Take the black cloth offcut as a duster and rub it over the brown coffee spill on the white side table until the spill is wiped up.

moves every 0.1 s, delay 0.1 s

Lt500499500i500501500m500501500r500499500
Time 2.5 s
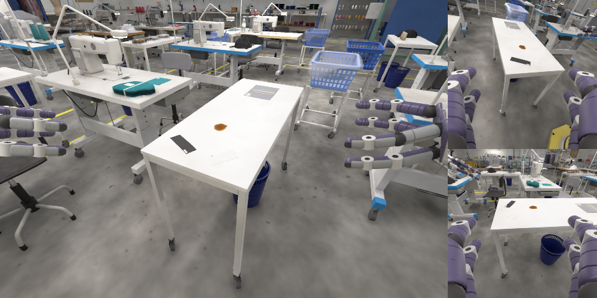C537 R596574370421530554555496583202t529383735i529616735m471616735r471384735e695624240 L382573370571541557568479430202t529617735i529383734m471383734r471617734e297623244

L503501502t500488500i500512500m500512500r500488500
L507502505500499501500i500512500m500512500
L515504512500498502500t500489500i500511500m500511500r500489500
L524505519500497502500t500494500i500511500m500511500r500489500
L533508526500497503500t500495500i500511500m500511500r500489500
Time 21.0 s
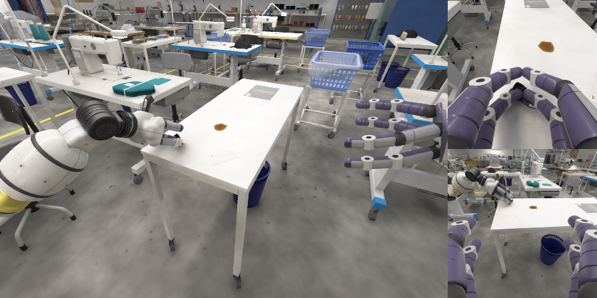C537 R596574370421530554555496583202t529383735i529616735m471616735r471384735e695624240 L450615435542556571586500449000t529510736i529489737m471488736r471514736e333622309

Lt500468483i500546473m500544475r500456476
Lt500468483m500544475r500457476
L500503500
hold
hold
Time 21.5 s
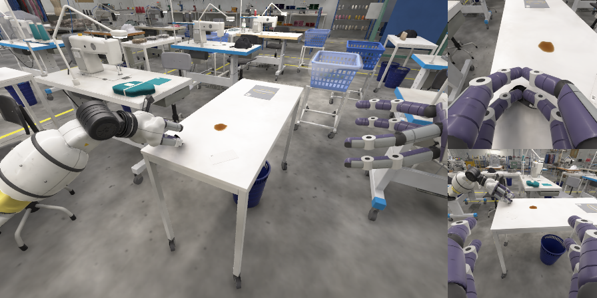C537 R596574370421530554555496583202t529383735i529616735m471616735r471384735e695624240 L450615435542556571586500449000t529508735i529490736m471488736r471514735e333622309

hold
hold
hold
hold
hold
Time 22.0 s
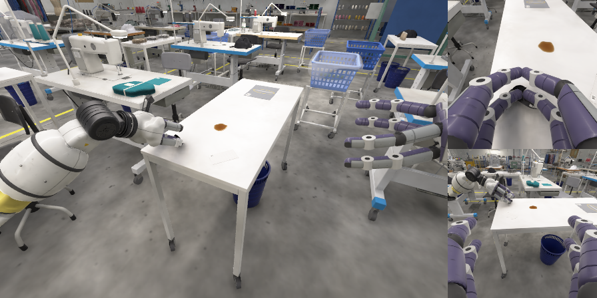C537 R596574370421530554555496583202t529383735i529616735m471616735r471384735e695624240 L450615435542556571586500449000t529508735i529490736m471488736r471514735e333622309

hold
hold
hold
hold
hold
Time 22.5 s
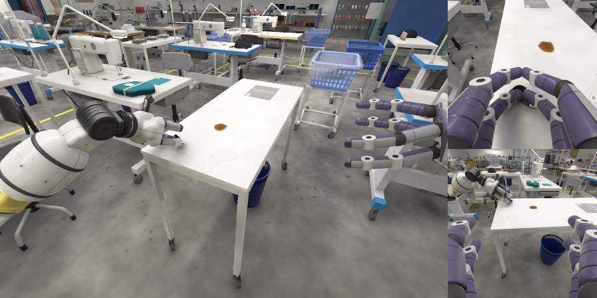C537 R596574370421530554555496583202t529383735i529616735m471616735r471384735e695624240 L450615435542556571586500449000t529508735i529490736m471488736r471514735e333622309

hold
hold
hold
hold
hold
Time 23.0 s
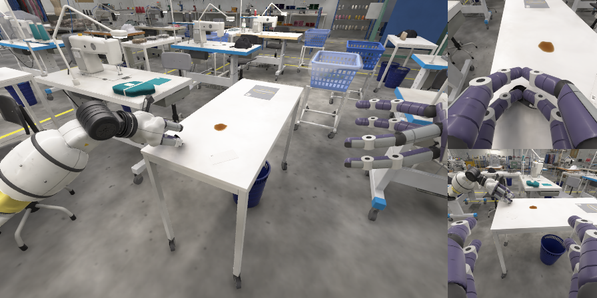C537 R596574370421530554555496583202t529383735i529616735m471616735r471384735e695624240 L450615435542556571586500449000t529508735i529490736m471488736r471514735e333622309

L500499500
L501494501
L503485502
L506477504e511494513
L512474508
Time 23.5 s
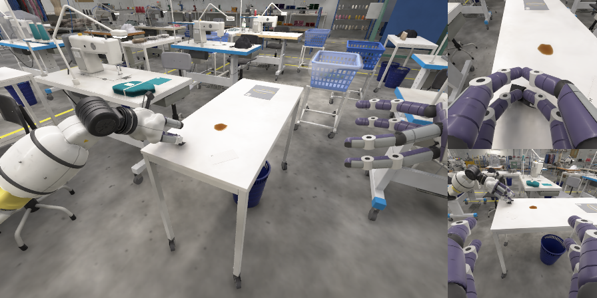C537 R596574370421530554555496583202t529383735i529616735m471616735r471384735e695624240 L451611436543556571586500449000t529508735i529490736m471488736r471514735e333621311

L518475513500499500500
L523478516
L525483517501499500500
L522490515
L517495511
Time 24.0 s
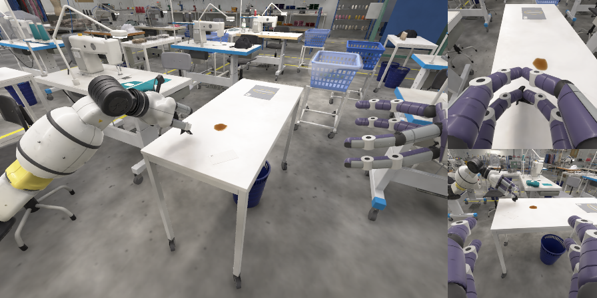C537 R596574370421530553555496584202t529383735i529616735m471616735r471384735e695624240 L461600443542556571586500449000t529508735i529490736m471488736r471514735e345616322

L508497506
hold
L499500500501500499500
hold
hold
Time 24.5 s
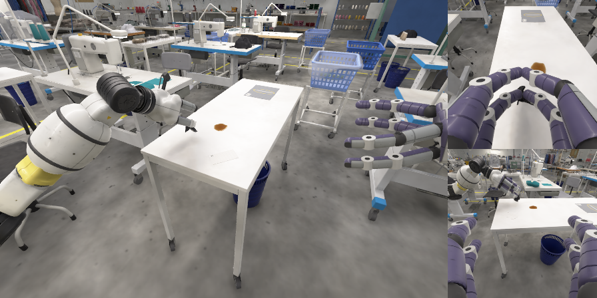C537 R596574370421530554555496583202t529383735i529616735m471616735r471384735e695624240 L464599445542556572586500449000t529508735i529490736m471488736r471514735e349616325

hold
hold
hold
hold
hold
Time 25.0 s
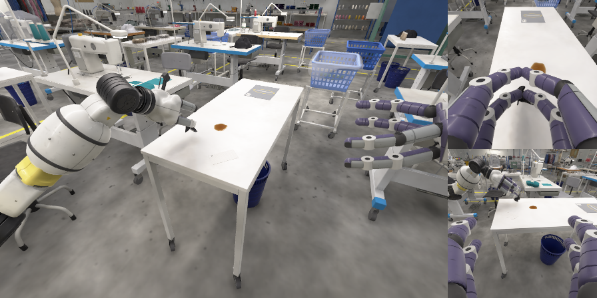C537 R596574370421530554555496583202t529383735i529616735m471616735r471384735e695624240 L464599445542555572586500449000t529508735i529490736m471488736r471514735e349616325

hold
hold
hold
L506501502
L513503506
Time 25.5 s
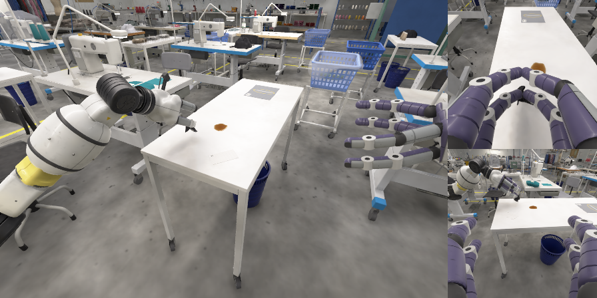C537 R596574370421530554555496583202t529383735i529616735m471616735r471384735e695624240 L464599445542555572586500449000t529508735i529490736m471488736r471514735e349616325

L525508511
L535512515501499500500
L540515517
L539517517
L537518516502499499500e533511509
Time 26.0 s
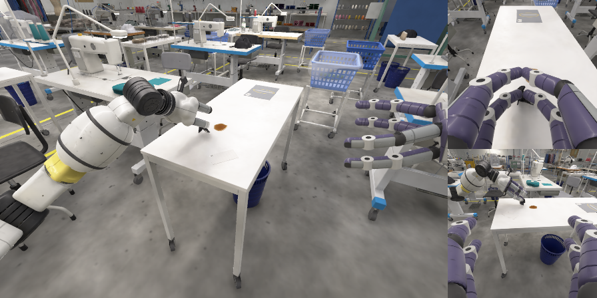C537 R596574370421530553555496584202t529383735i529616735m471616735r471384735e695624240 L480605452542556572586500450000t529508735i529490736m471488736r471514735e361617330

L538520516502499499500e534513507
L538520517502499499500
L535517518
L529513515502499499500
L523507514
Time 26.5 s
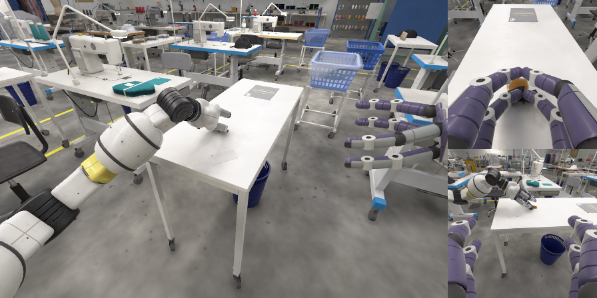C537 R596574370421530553555496584202t529383735i529616735m471616735r471384735e695624240 L499614461541555573587500451000t529508735i529490736m471488736r471514735e378621335

L517503520
L513502527
L500502530
L484501527502500499500
L471502515e485503496
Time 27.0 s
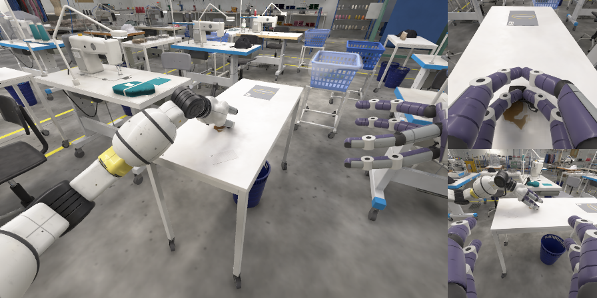C537 R596574370421530554555496583202t529383735i529616735m471616735r471384735e695624240 L504615474541554574587500451000t529508735i529490736m471489736r471514735e389617339

L467501500501500499500e476508491
L473501483
L484502473500499500500
L503502471
L519501476499500501500
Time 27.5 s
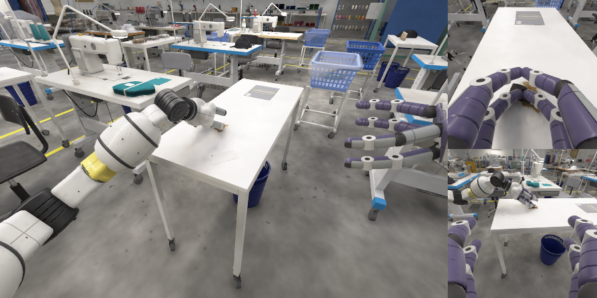C537 R596574370421530554555495583202t529383735i529616735m471616735r471384735e695624240 L493615468541552575587500452000t529508735i529490736m471488736r471514735e378620335

L530502489
L532501504
L522501520500500500500
L508501528
L490501527e505496503
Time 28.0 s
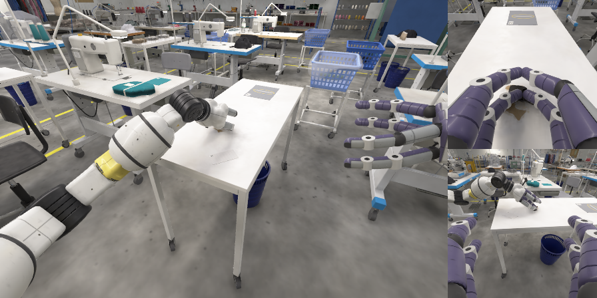C537 R596575370421530553555496583202t529383735i529616735m471616735r471384735e695624240 L505616469541553574587501452000t529508735i529490736m471489736r471514735e386619338

L476501520
L469501504
L469501489
L484501474500500500500
L500501471
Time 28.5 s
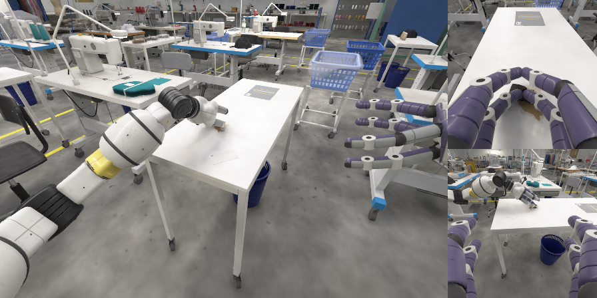C537 R596574370421530554555495583202t529383735i529616735m471616735r471384735e695624240 L493615472541553574587500451000t529508735i529490736m471489736r471514735e381618337

L517502476
L527501488
L529501505
L522501519
L505501527500500500500
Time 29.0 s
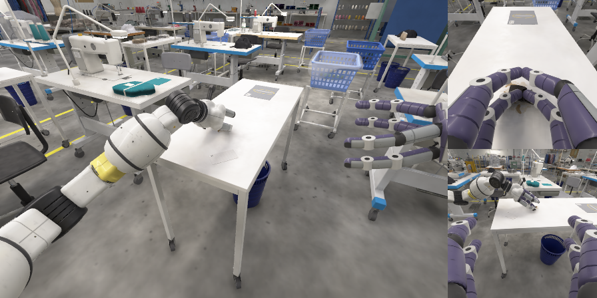C537 R596574370421530553555496584202t529383735i529616735m471616735r471384735e695624240 L503615467541553574587500451000t529508735i529490736m471489736r471514735e383620337

L490501526501500499500e504497502
L476501516e489502497
L471501502e478506493
L474501487e474508490
L485501477500500500500e479509490
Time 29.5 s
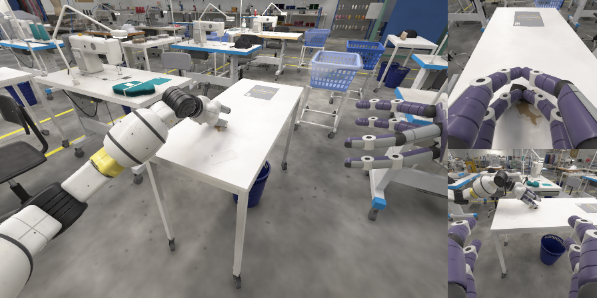C537 R596574370421530554555496583202t529383735i529616735m471616735r471384735e695624240 L496615474541553574587500452000t529508735i529490736m471489736r471514735e384618338

L502501474
L516502479
L525501493
L525501505
L516501518
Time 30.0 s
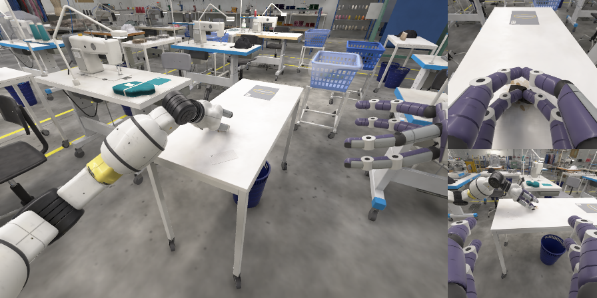C537 R596574370421530554555496583202t529383735i529616735m471616735r471384735e695624240 L501616466541553575587500452000t529508735i529490736m471489736r471514735e381621336

L505501523
L490501521
L479501514
L474501501
L477501489e478511490
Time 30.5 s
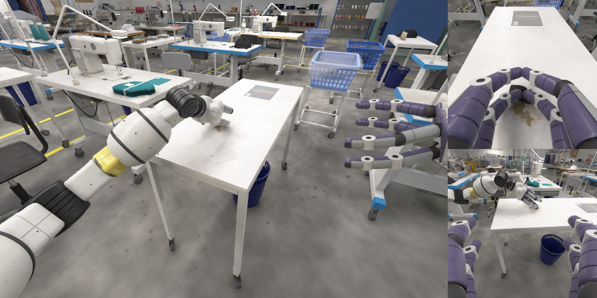C537 R596574370421530554555496583202t529383735i529616735m471616735r471384735e695624240 L499615474541553574588500452000t529508735i529490736m471489736r471514735e386617339

L489501479
L503501477
L515501483
L522501493
L521501506
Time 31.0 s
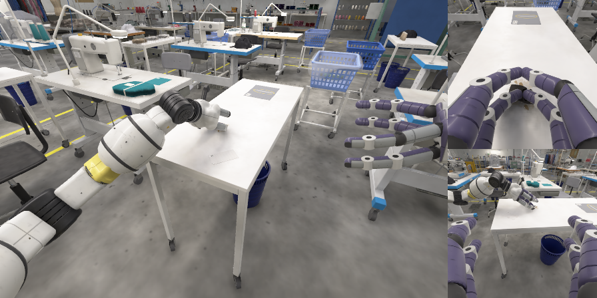C537 R596574370421530554555496583202t529383735i529616735m471616735r471384735e695624240 L498615466541552575587500451000t529508735i529490736m471489736r471514735e380621336

L515501516
L502501520
L491501519
L481501510
L477501500
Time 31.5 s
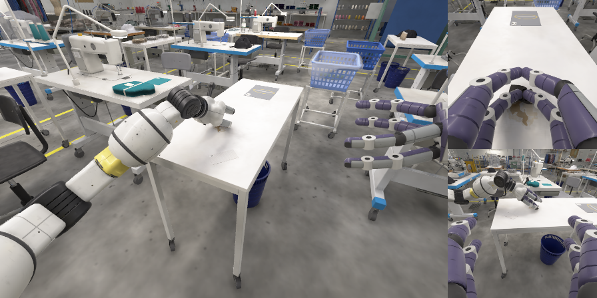C537 R596574370421530554555496583202t529383735i529616735m471616735r471384735e695624240 L501615473541553574588500452000t529508735i529490736m471489736r471514735e386617339

L482501489
L491501483e487510492
L505501481
L513501486
L518501496
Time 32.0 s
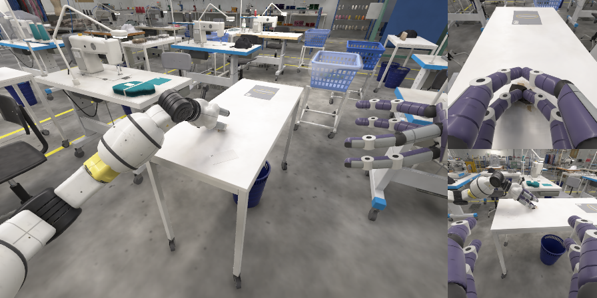C537 R596574370421530554555496583202t529383735i529616735m471616735r471384735e695624240 L497615467541552574587500451000t529508735i529490736m471489736r471514735e380620336

L518501505
L511501514
L501501518
L491501514
L485501507
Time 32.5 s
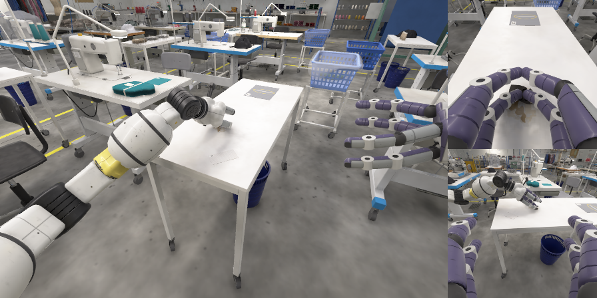C537 R596574370421530554555496583202t529383735i529616735m471616735r471384735e695624240 L502615472541553574587500452000t529508735i529490736m471489736r471514735e386618338

L482501499
L485501492
L491501492
hold
hold
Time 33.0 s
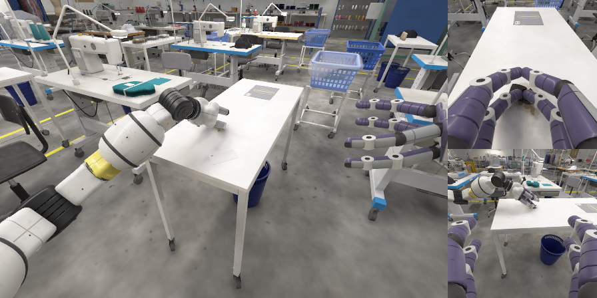C537 R596574370421530554555496583202t529383735i529616735m471616735r471384735e695624240 L496615470541553574587500452000t529508735i529490736m471489736r471514735e380619337

hold
hold
hold
L504501506
L509501512
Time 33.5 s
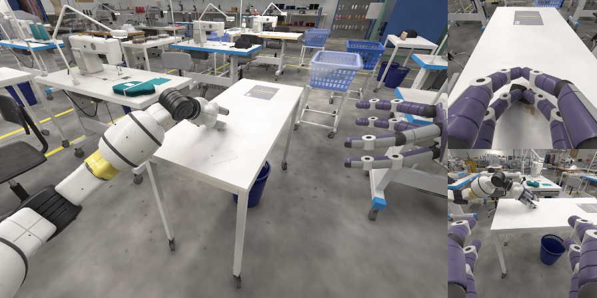C537 R596574370421530554555496583202t529383735i529616735m471616735r471384735e695624240 L496615471541553574587500452000t529508735i529490736m471489736r471514735e380619337

L516501509
L520501500e517503502
L517501488
L511501480
L498501477
